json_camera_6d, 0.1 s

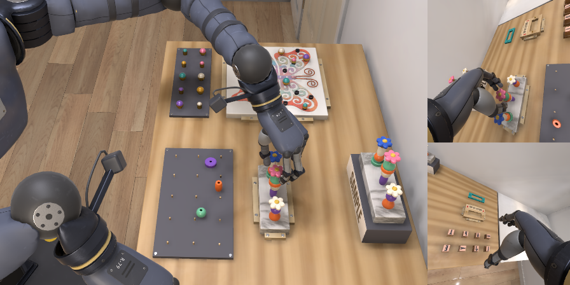R -81 222 677, 0 68 73, 91 31 -28, 96, tips 15 -12 123, 21 106 124, 4 106 125, -13 107 122, -28 104 102. L 126 53 1029, -1 68 73, -64 -56 52, 36, tips 15 -21 124, 24 -73 126, 6 -72 125, -10 -41 62, -22 -40 57. Camera 890, 0 -68 -73
{"right": {"position": [-0.081, 0.222, 0.677], "rotation": [0.414, -0.665, 0.622, 0.910, 0.305, -0.279], "gripper": 0.096, "thumb": [0.015, -0.012, 0.123], "index": [0.021, 0.106, 0.124], "middle": [0.004, 0.106, 0.125], "ring": [-0.013, 0.107, 0.122], "little": [-0.028, 0.104, 0.102]}, "left": {"position": [0.126, 0.053, 1.029], "rotation": [-0.766, 0.468, -0.441, -0.643, -0.563, 0.519], "gripper": 0.036, "thumb": [0.015, -0.021, 0.124], "index": [0.024, -0.073, 0.126], "middle": [0.006, -0.072, 0.125], "ring": [-0.010, -0.041, 0.062], "little": [-0.022, -0.040, 0.057]}}

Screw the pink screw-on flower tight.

{"right": {"position": [-0.080, 0.222, 0.677], "rotation": [0.413, -0.665, 0.622, 0.911, 0.305, -0.280], "gripper": 0.096, "thumb": [0.015, -0.012, 0.123], "index": [0.021, 0.106, 0.124], "middle": [0.004, 0.106, 0.125], "ring": [-0.013, 0.107, 0.122], "little": [-0.028, 0.104, 0.102]}, "left": {"position": [0.127, 0.053, 1.029], "rotation": [-0.460, 0.648, -0.607, -0.888, -0.340, 0.310], "gripper": 0.037, "thumb": [0.015, -0.020, 0.124], "index": [0.024, -0.072, 0.125], "middle": [0.006, -0.072, 0.125], "ring": [-0.010, -0.041, 0.064], "little": [-0.022, -0.040, 0.058]}}
